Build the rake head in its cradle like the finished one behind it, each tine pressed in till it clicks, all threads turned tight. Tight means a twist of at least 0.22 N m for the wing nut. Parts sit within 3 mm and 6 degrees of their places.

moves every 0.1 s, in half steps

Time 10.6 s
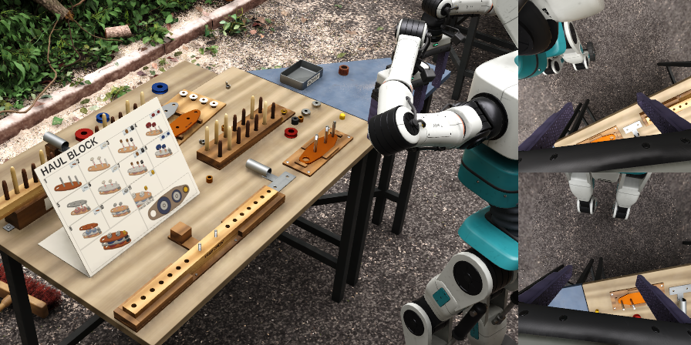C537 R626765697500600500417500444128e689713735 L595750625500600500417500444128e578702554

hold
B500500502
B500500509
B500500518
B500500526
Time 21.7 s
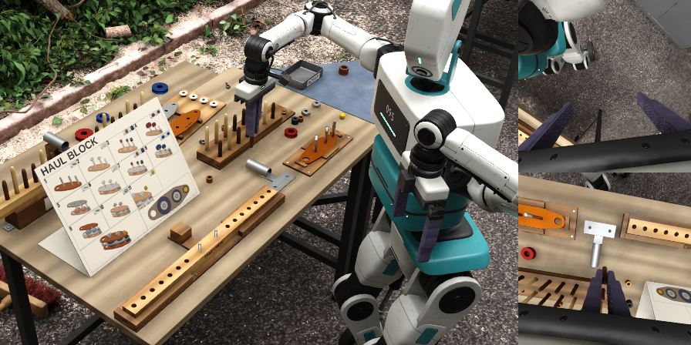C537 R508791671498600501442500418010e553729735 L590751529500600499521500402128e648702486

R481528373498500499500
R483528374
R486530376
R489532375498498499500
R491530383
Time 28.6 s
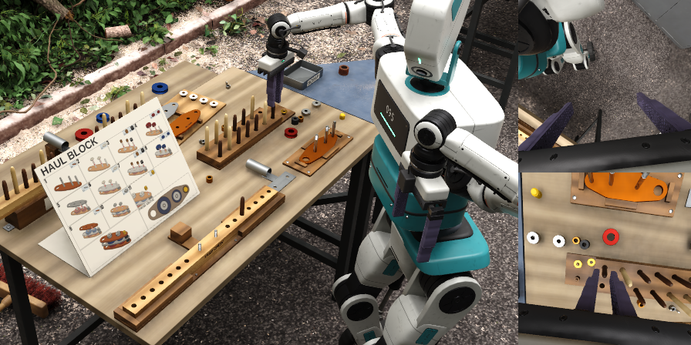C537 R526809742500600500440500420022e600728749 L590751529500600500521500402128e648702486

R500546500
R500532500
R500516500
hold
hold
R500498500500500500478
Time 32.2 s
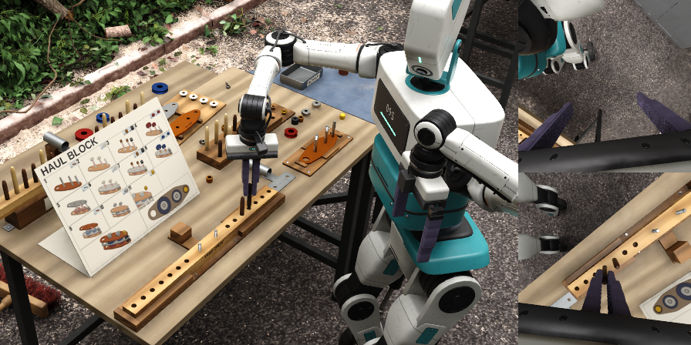C537 R508805626500600500401500487010e526736699 L590751529500600500521500402128e648702485

R500504500
R499510502
R499518502
R500522500
R500526500
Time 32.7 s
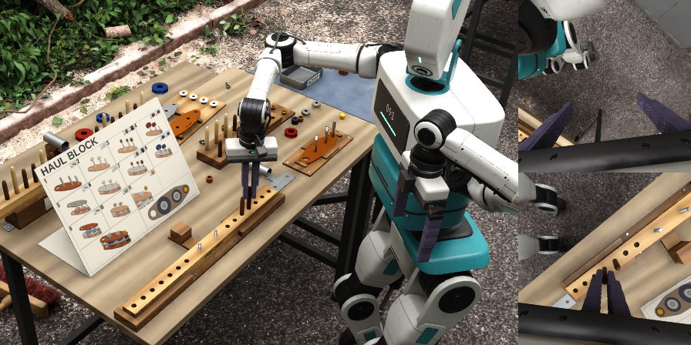C537 R508808626500600500401500487010e526737699 L590751529500600500521500402128e648702485

R500530500
R500530500
R500532500
R499534502
hold
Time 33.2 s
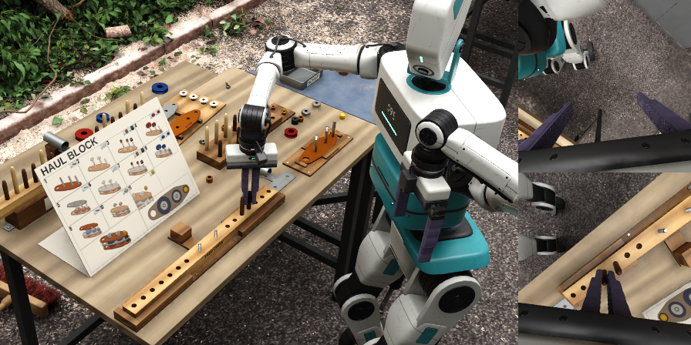C537 R508812626500600500401500487011e527739698 L590751529500600500521500402128e648702485

R500518504
R500510504
hold
hold
hold
R500500500500500500500
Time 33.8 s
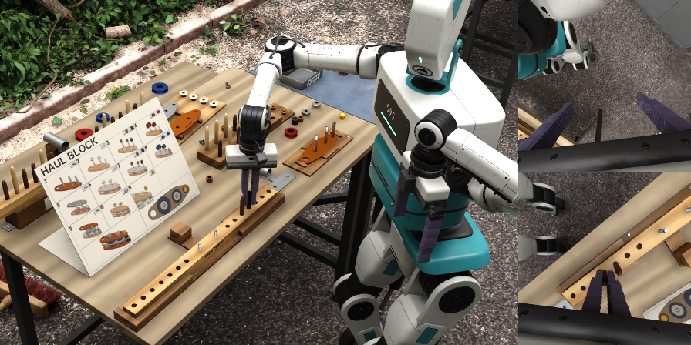C537 R508812626500600499401500487010e527739699 L590751529500600500521500402128e648702485

hold
hold
hold
R500500500500500500512
hold
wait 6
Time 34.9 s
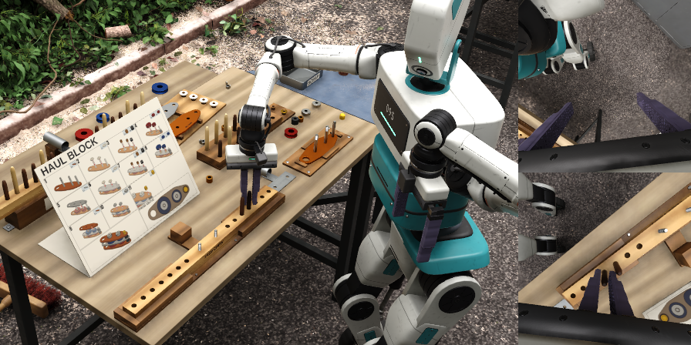C537 R508812626500600499401500487023e527739699 L590751529500600500521500402128e648702485

hold
hold
R499490502
R499466502503500499500
R500448504
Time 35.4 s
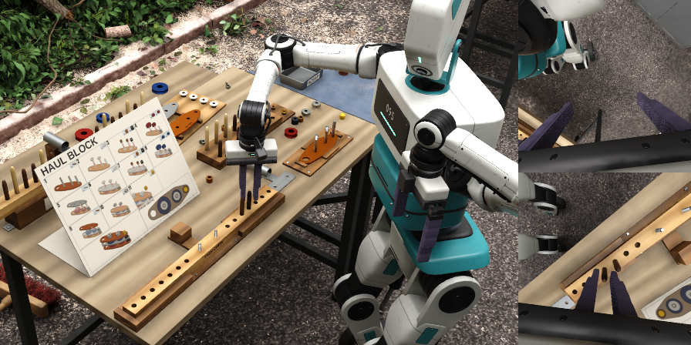C537 R508807626500600500401500487022e527738699 L590751529500600500521500402128e648702485

R501450507500498500500
R504466523499492502500
R505486553497484501500
R509504583497472501500
R515518604497458501500
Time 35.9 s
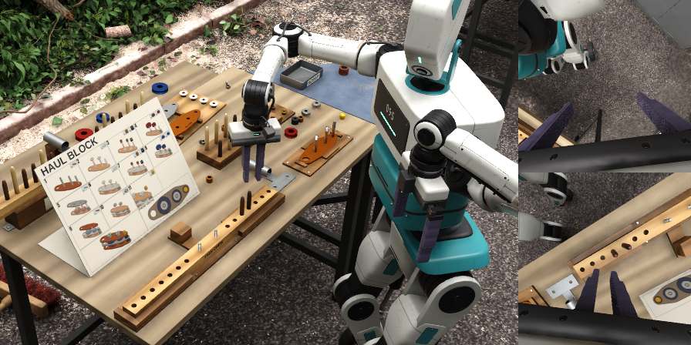C537 R510802640499600498405498470022e532734710 L590751529500600500521500402128e648702485

R519528615500450500500
R522536617502444501500
R524542609502442501500
R525546596503446499500
R524544582504456497500
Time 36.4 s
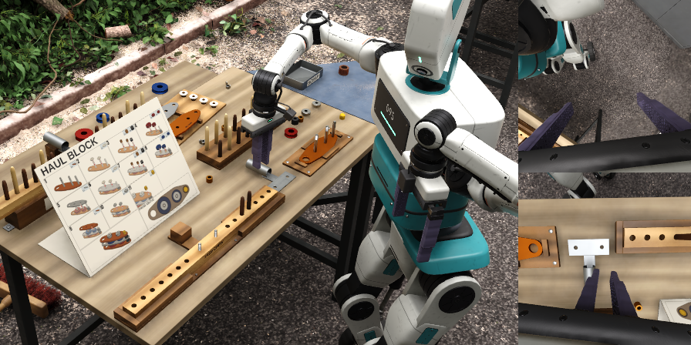C537 R517813670499600499431498427022e553736734 L590750529500600500521500402128e648702485

R517536560504468497500
R511524538503480499500
R506510519
R502502505
hold
hold
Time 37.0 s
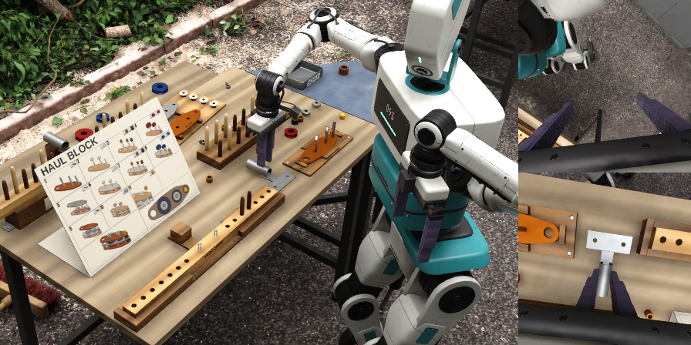C537 R519818677500600500441500419022e560735739 L590751529500600500521500402128e648702485

R500500500500500500524
hold
hold
hold
hold
hold
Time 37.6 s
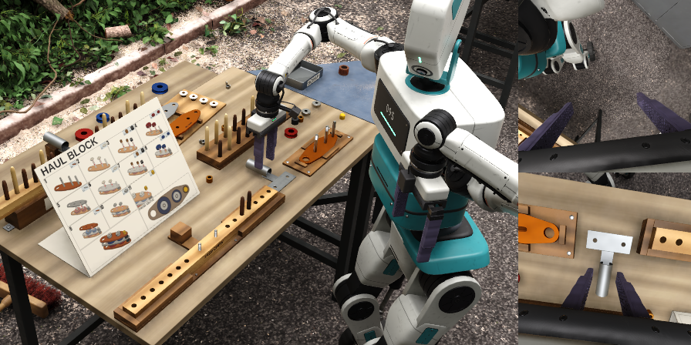C537 R519818677500600500441500419046e560735739 L590751529500600500521500402128e648702485

R498508499
R498528499
R498542499
R499542497
R500532500
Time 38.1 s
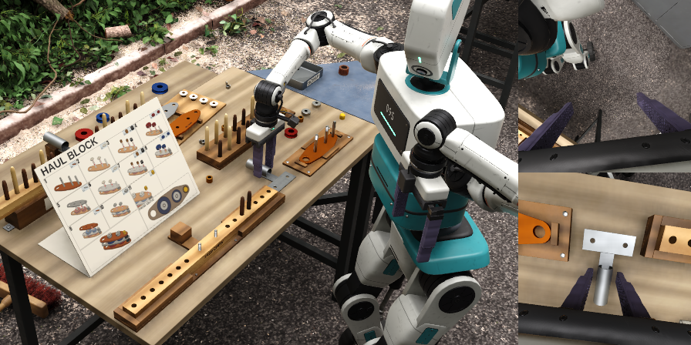C537 R518826677500600500441500419046e558738737 L590751529500600500521500402128e648702485

R502516501
hold
hold
R498498499500500500460
R498498499500500500460
R500500500500500500460
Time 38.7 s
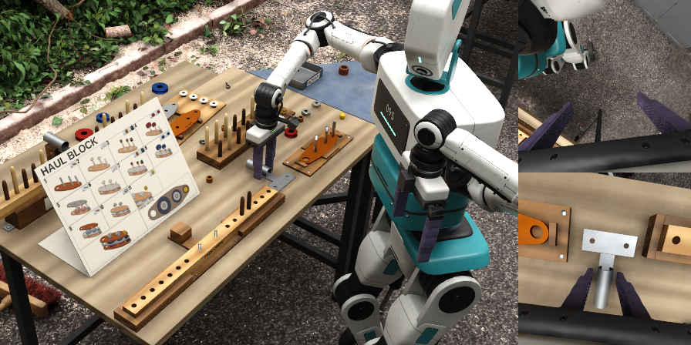C537 R519827677500600500441500419046e558738737 L590751529500600500521500402128e648702485

hold
hold
R500500500500500500470
R500498500
R497470496
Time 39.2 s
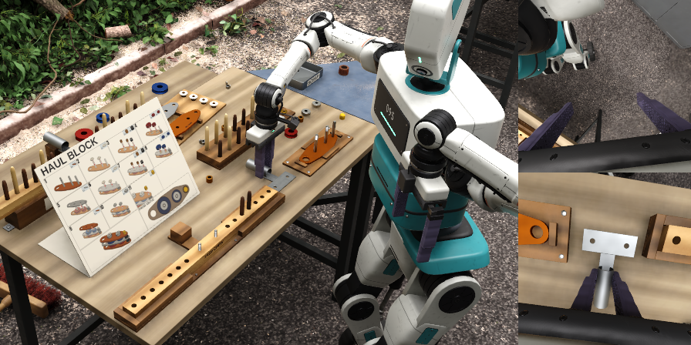C537 R519827677500600500441500419029e558738737 L590751529500600500521500402128e648702485

R496434491499498497500e496476500
R486410472498498495500
R473402446497498494500
R458414422497496494500
R447434409497496494500
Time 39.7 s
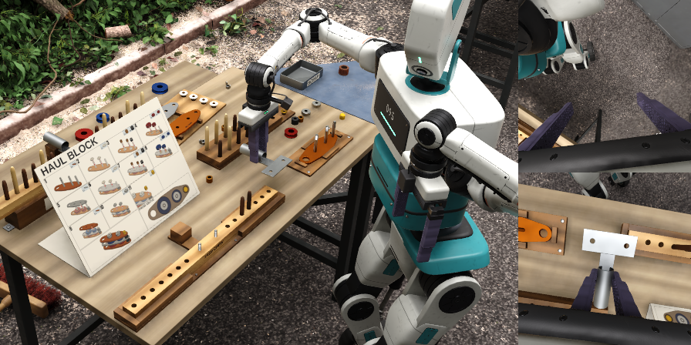C537 R512805666504600498443501418029e549733731 L590750529500600499521500402128e648702485

R439452400498498495500
R433464394497500496500
R431476393
R428486394
R426496393500500504500
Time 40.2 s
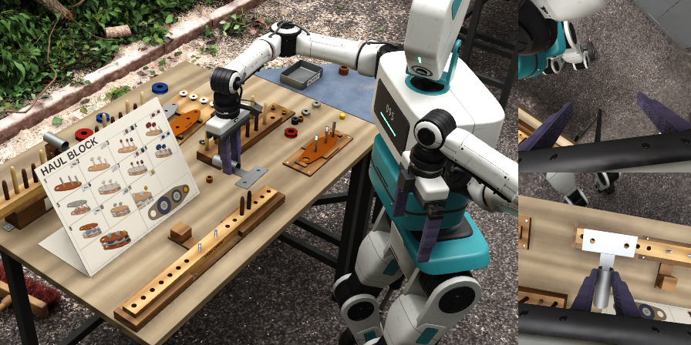C537 R494796637508600497443502418029e528732703 L590751529500600499521499402128e648702485

R426502393
R429512392501502507500
R431522393501502510500
R436536405503502511500
R446546420501504510500
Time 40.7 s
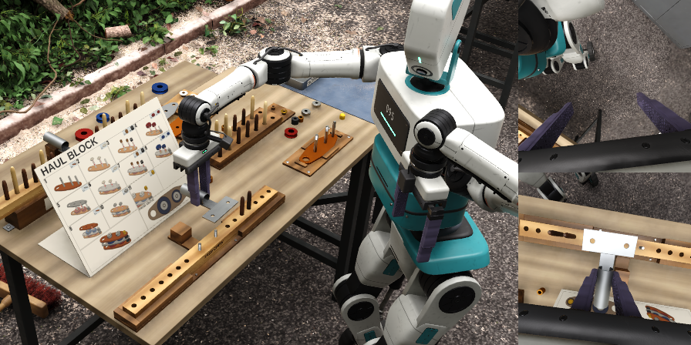C537 R475800608504600499442502418029e522733665 L590751529500600499521499402128e648702485

R462550445501502507500
R477550471502500505500
R487536491
R494516499
R497502501499500502500
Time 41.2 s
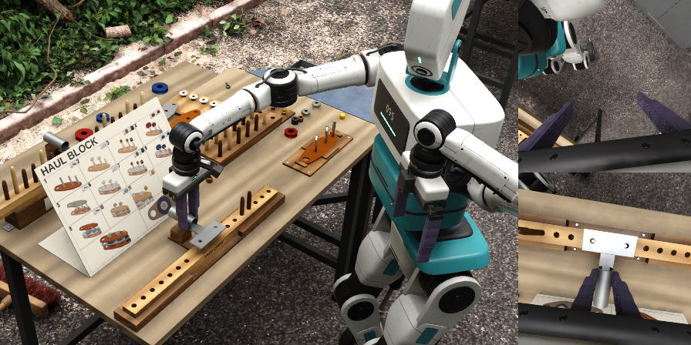C537 R469810600500600500441500419029e525737650 L590751529500600500521500402128e648702485

hold
hold
R499500502500502500500
R499504502
R500510500
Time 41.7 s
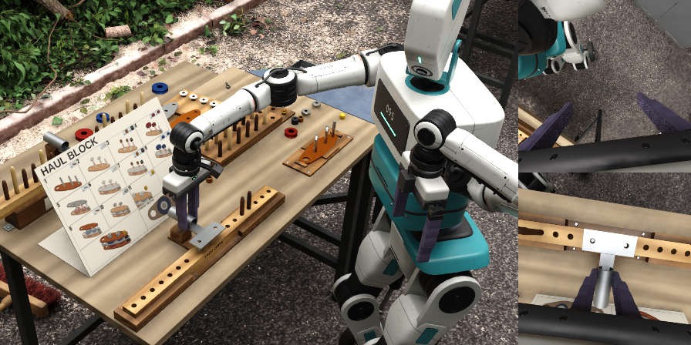C537 R469811600500600500441500420029e525737650 L590751529500600500521500402128e648702485

R500514500
R500518500
R500522500
R502520501
R500514500
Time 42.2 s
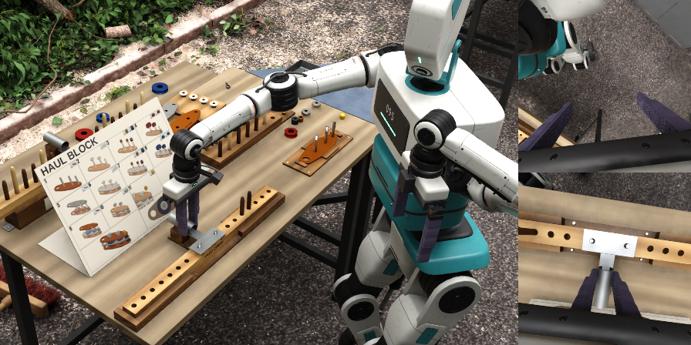C537 R469816600500600500441500420029e525740649 L590751529500600500521500402128e648702485

R500508500
R500504500
hold
hold
R500502500500500500517
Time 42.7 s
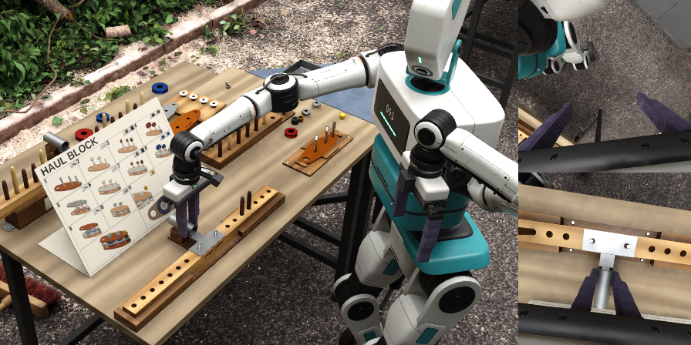C537 R469817600500600500441500419029e526740649 L590751529500600500521500402128e648702485

hold
hold
hold
hold
hold
R500486500
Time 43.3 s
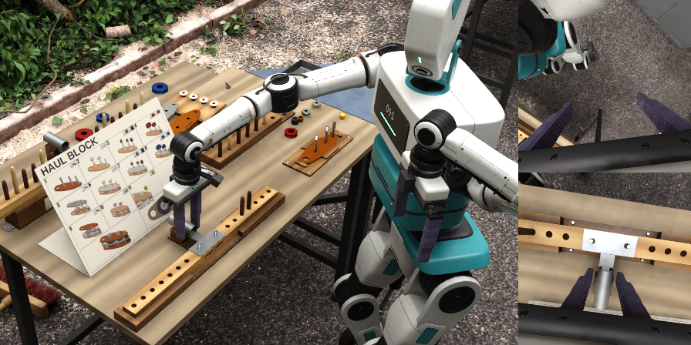C537 R469817600500600500441500420046e526740649 L590751529500600500521500402128e648702485

R500460500
R502448508500502500500
R508456527502508501500
R516468554504514502500
R526474585506518501500
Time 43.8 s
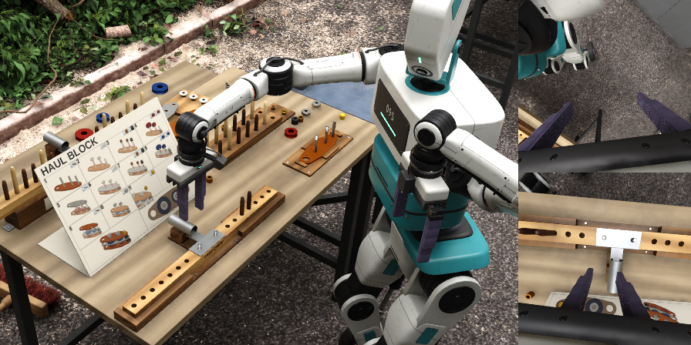C537 R472806609498600502435501424046e522735661 L590751529500600500521500402128e648702485

R532474604505522503500
R537474616505526503500
R540476622506530501500e515478622
R541478625506532501500
R542480623507534504500
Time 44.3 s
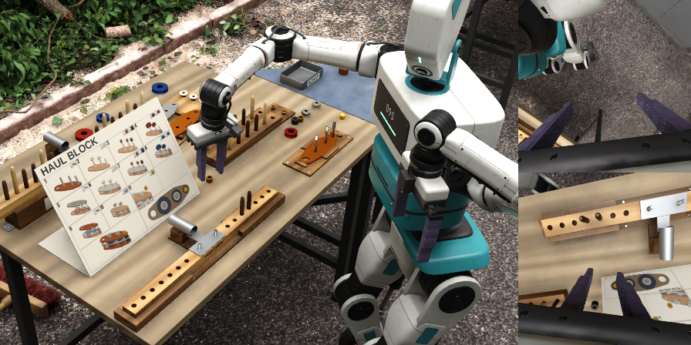C537 R483799641495600508417501445046e525730696 L590751529500600500521500402128e648702485

R542480623507536504500
R542482623506536501500
R542484623505536503500
R543484624505536503500
R546484624504538502500
